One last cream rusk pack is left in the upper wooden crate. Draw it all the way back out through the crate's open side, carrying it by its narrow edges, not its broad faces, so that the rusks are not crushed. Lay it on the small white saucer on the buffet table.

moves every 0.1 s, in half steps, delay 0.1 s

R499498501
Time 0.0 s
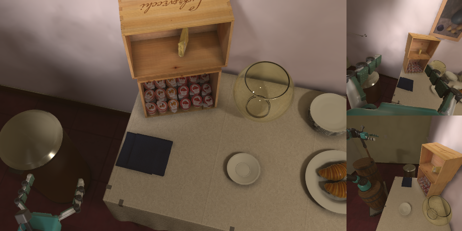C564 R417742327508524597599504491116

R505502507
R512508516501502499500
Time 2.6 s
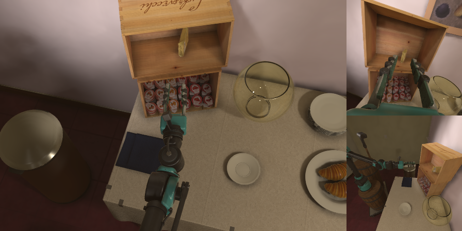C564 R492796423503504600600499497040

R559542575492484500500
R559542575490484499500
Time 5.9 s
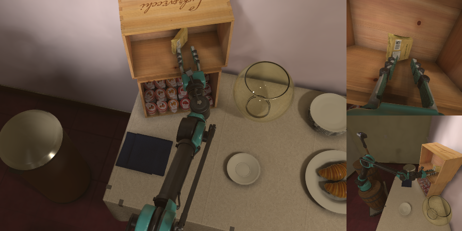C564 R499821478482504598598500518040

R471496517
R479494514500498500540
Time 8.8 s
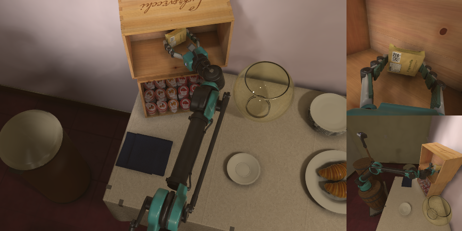C564 R491815491448518584585500553086

R501488496
R502480491501500499496
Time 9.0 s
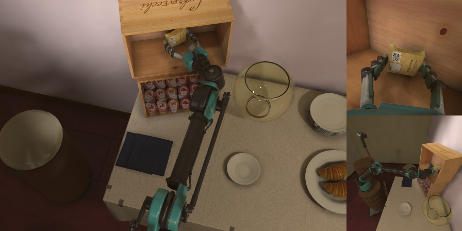C564 R491815491448518584585500553085

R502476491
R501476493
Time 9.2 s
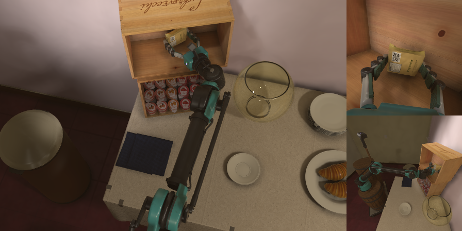C564 R491814490448518584585500553085

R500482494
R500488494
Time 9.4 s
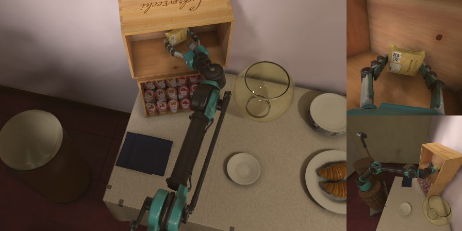C564 R492812490448518584585500553085

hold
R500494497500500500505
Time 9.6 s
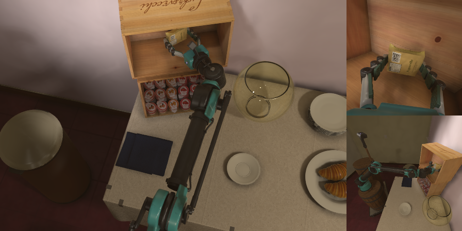C564 R492811489448518584585500553086

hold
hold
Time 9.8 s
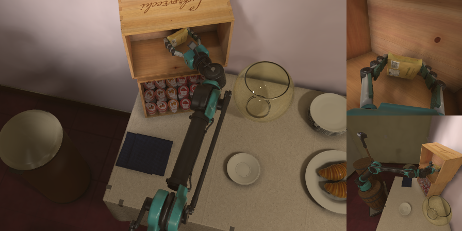C564 R492810489448518584585500553086

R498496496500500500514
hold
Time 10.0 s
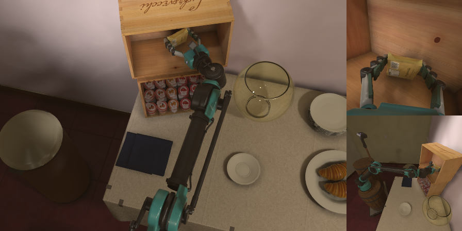C564 R492810489448518584585500553086

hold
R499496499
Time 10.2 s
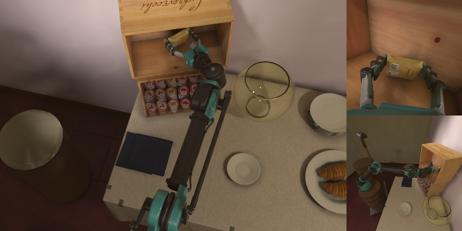C564 R492810489448518584585500553086

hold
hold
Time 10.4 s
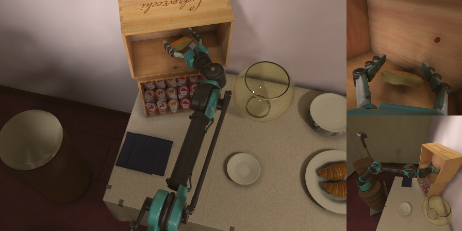C564 R492810489448518584585500553100

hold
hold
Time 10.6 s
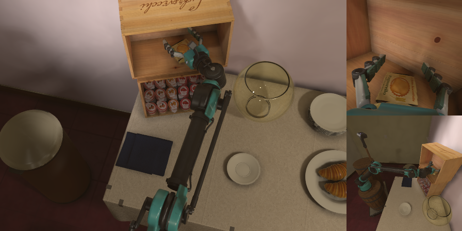C564 R492810489448518584585500553100

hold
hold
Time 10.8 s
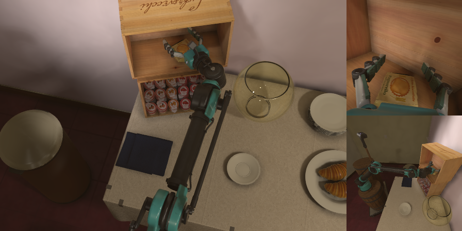C564 R492810489448518584585500553100

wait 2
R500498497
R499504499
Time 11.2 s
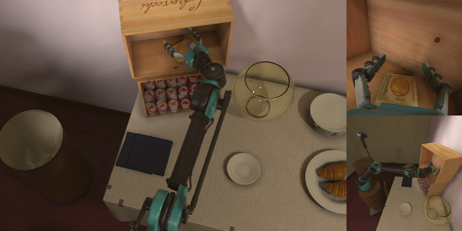C564 R492810489448518584585500553100

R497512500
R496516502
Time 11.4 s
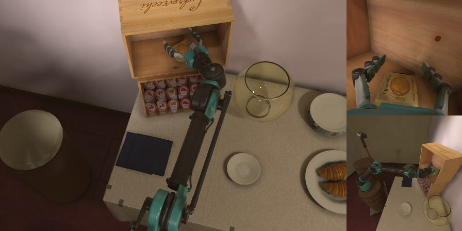C564 R492812490448518584585500553100

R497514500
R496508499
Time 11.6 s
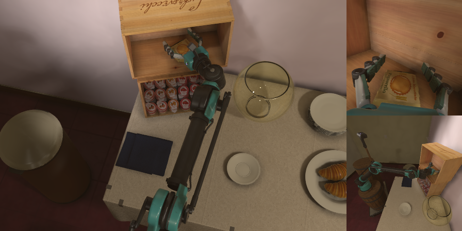C564 R492813490448518584585500553100

R497504497
hold
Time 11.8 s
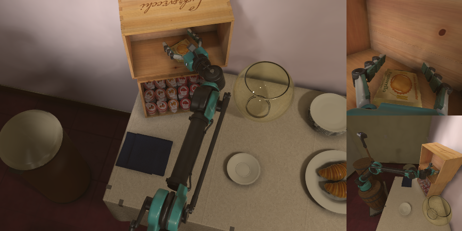C564 R491815490448518584585500553100

hold
hold
R501498496497500497512
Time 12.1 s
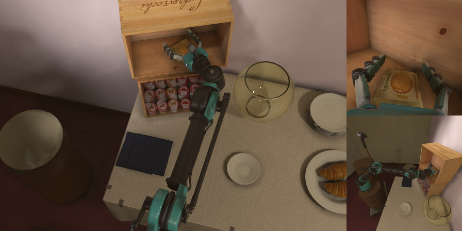C564 R491815490448518584585500553100

R504500490493500496500
R506502484485500492500
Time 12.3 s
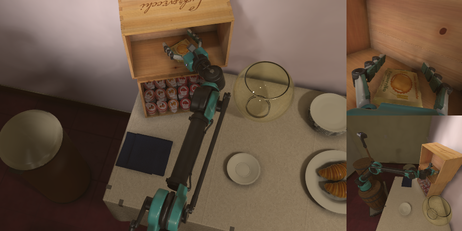C564 R491816490448519583585500553100

R510504480480500487500
R512508475475500483500
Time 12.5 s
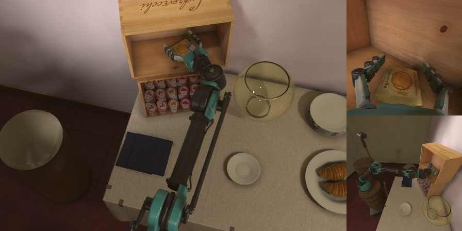C564 R492816489449524582585500553103

R514510472472500480500
R513508474472500483500
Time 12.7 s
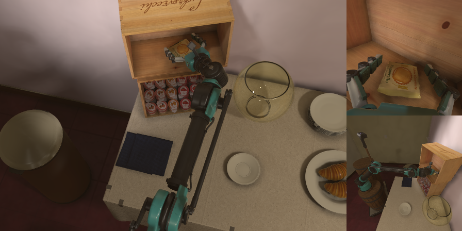C564 R493817487450532580585500553112

R510506477475500486500
R508504483484500488500
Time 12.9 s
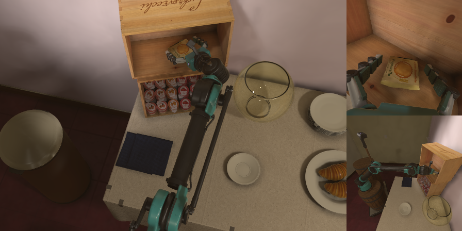C564 R495819484453544576585500553112

R505502486488498492500
R504500490493500496500
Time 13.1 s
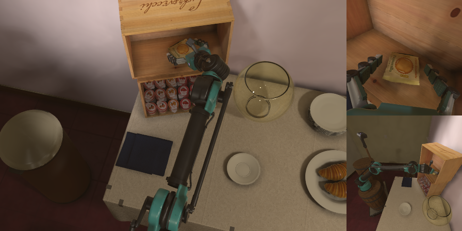C564 R496820482455553572585500553112

R501498496497500497500
hold
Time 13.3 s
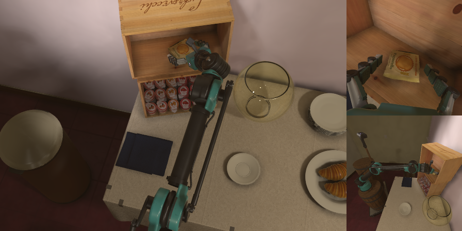C564 R497820481456557570585500553112

hold
R498496496
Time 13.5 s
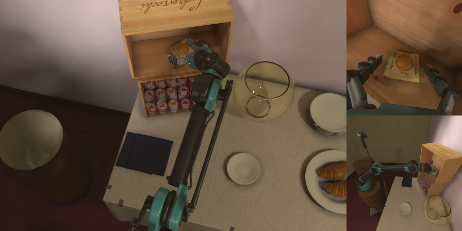C564 R497820481456557569585500553112

hold
R500496497500500500469
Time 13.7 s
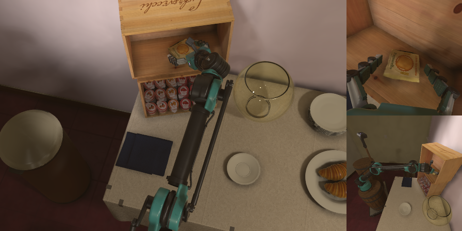C564 R497820481456557569585500553112

hold
hold
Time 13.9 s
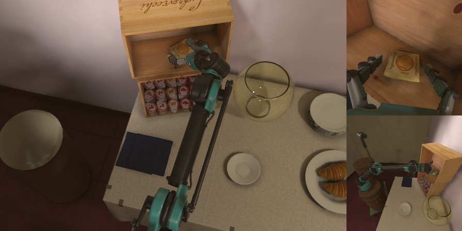C564 R497820481456557569585500553112

hold
hold
hold
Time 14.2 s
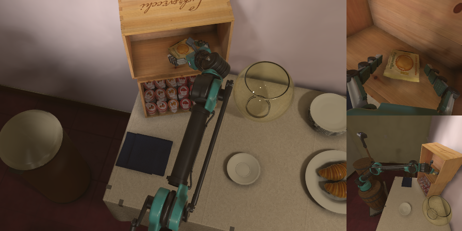C564 R497820481456557569585500553112

hold
hold
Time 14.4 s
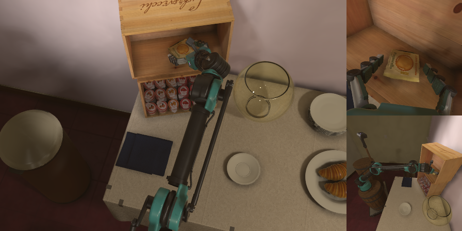C564 R497820481456557569585500553103

hold
hold
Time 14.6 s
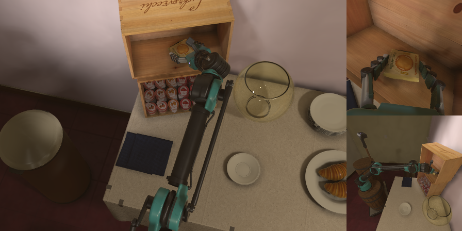C564 R497820481456557569585500553085

hold
R497496497500500500496
hold
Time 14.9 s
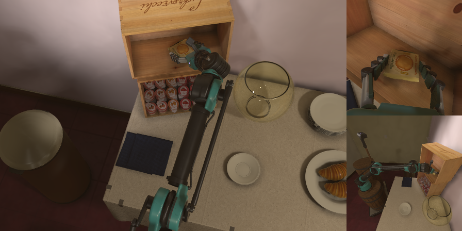C564 R497820481456557569585500553085

hold
hold
R500496497
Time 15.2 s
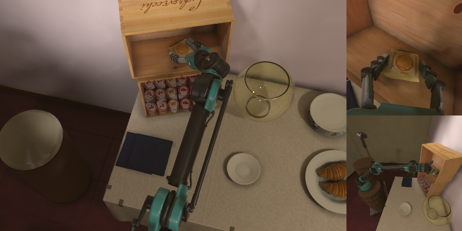C564 R497820481456557569585500553085

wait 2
R498494496
R501486493
R504478490
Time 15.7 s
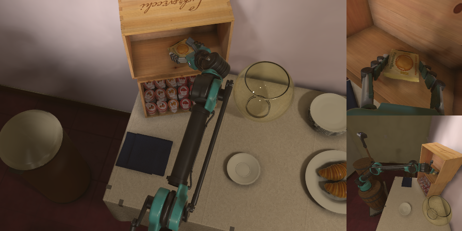C564 R497820481456557569585500553085

R505474488
R504474490
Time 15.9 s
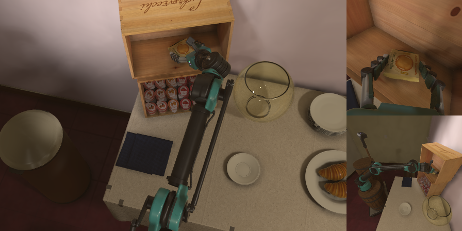C564 R497818480456558569585500553085

R502482491
R501488496
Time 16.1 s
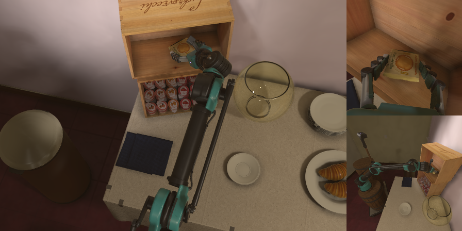C564 R498816479456558569585500553085

R500492497
hold
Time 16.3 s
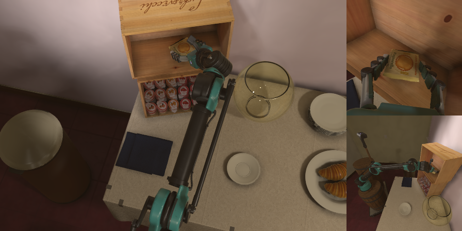C564 R498815479456558569585500553085

hold
R505494483
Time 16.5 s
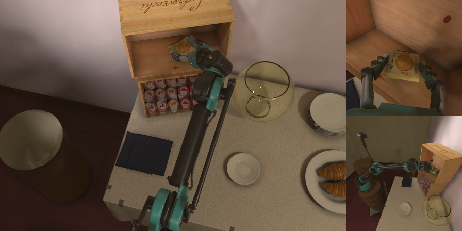C564 R498815479456557569585500553085

R511494467500502500500
R520494445500504500500
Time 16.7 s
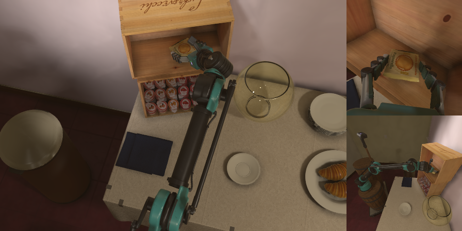C564 R499815477456557569585500553085

R528494428500506500500
R536492411499506499500
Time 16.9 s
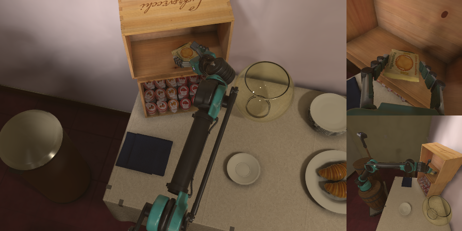C564 R502815470458557571586500551085

R541490402499506499500
R541492399499506499500
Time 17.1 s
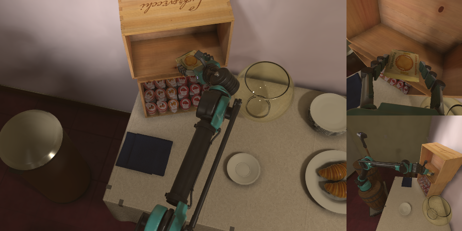C564 R505814463459557571587500550085

R541494399499508499500
R542500400499508499500
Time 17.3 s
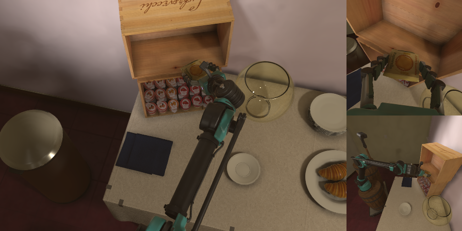C564 R510814449462557573588500547085

R545510403497508500500
R547526410497508500500
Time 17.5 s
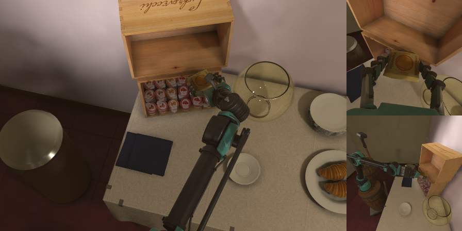C564 R514814441464557574590499544085

R549540417499508499500
R549554426499510499500
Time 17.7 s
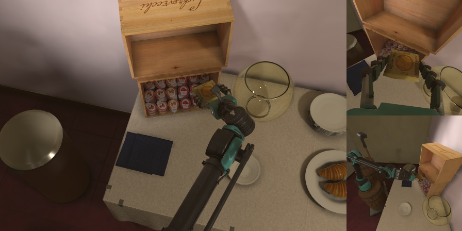C564 R519817431466557575591500541085

R549564434499510499500
R550572443499510499500
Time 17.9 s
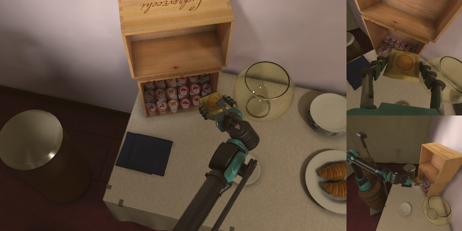C564 R526825421470557577593500537085

R547578448497510500500
R547580451497510500500
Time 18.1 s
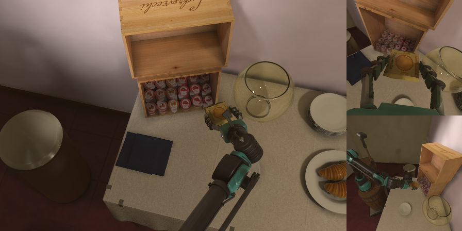C564 R531834415473557578594500533085

R547582451499512499500
R546580450499512499500
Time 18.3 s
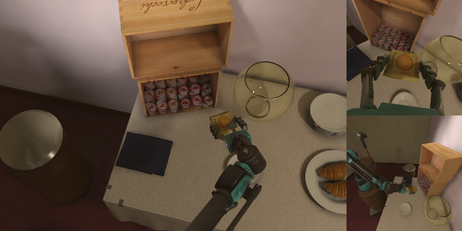C564 R536843409476557579596500530085

R547580451497510500500
R547580451497510500500
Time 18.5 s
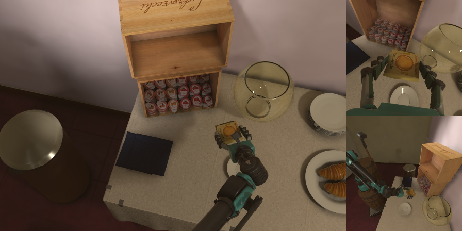C564 R541853404479557580597500525085

R546580453499510499500
R546580450499510499500
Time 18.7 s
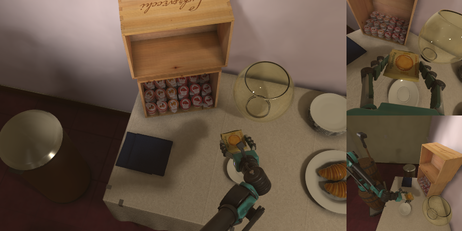C564 R547862399482557580598500521085

R545580451497510500500
R538574459497510500500
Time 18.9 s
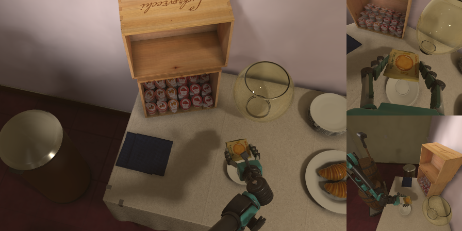C564 R552871393485556581598500518085

R531568469499508499500
R520568478
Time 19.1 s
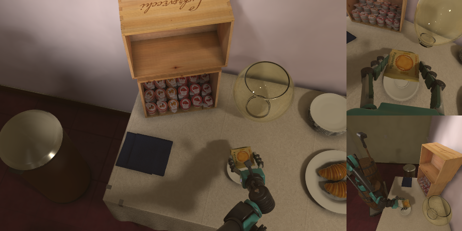C564 R556880389488557582599500514085

R512568487497502500500
R504556493
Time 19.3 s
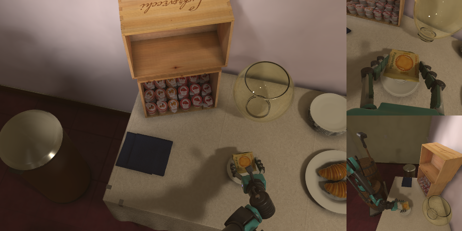C564 R558888387489557582599500513085

R500540497
R499522499499500499500
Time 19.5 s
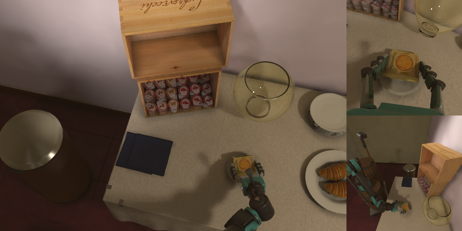C564 R558893387490557581599500513085

R499510499
hold
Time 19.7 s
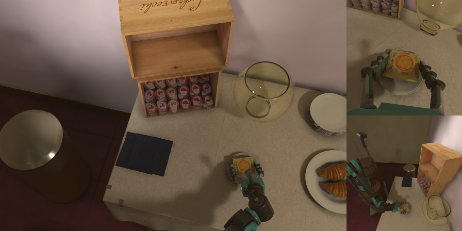C564 R558896387490558581599500513085

hold
hold
hold
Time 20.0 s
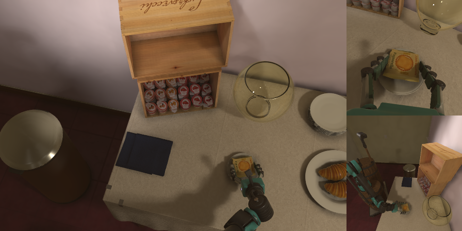C564 R558896387490558581599500513085

hold
R499496501
hold
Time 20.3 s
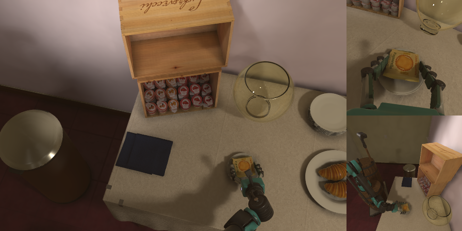C564 R558896387490558581599500513085

hold
hold
R500502497
